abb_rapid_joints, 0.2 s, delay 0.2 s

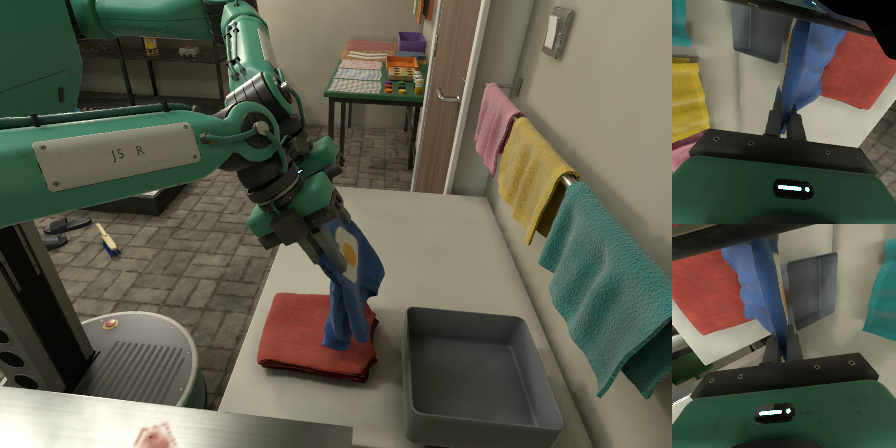R joints 84 46 -92 96 57 -65 -32, 731 -252 223, 54 0 -84, 84 -1 54, 8. L joints 92 -5 -103 67 63 -70 -9, 727 -140 227, 56 0 -83, -83 -1 -56, 9. Torso joints 686. Base. Camera 770 -678 571, -7 83 -55, 99 11 3
T_ROB_R: MoveAbsJ [84.4,45.5,-91.6,95.8,57.4,-65.3,-31.6], vmax, fine, tool0;
T_ROB_R: g_MoveTo 8.2;
T_ROB_L: MoveAbsJ [91.9,-4.7,-103.2,67.0,62.7,-69.6,-9.2], vmax, fine, tool0;
T_ROB_L: g_MoveTo 8.5;
Set_torso [685.9];
Set_base [0.0,0.0,0.0];

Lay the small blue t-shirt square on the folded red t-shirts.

T_ROB_R: MoveAbsJ [81.2,48.0,-91.9,100.5,44.2,-60.5,-23.9], vmax, fine, tool0;
T_ROB_R: g_MoveTo 6.4;
T_ROB_L: MoveAbsJ [91.8,-4.7,-107.0,71.6,52.0,-68.5,0.4], vmax, fine, tool0;
T_ROB_L: g_MoveTo 6.5;
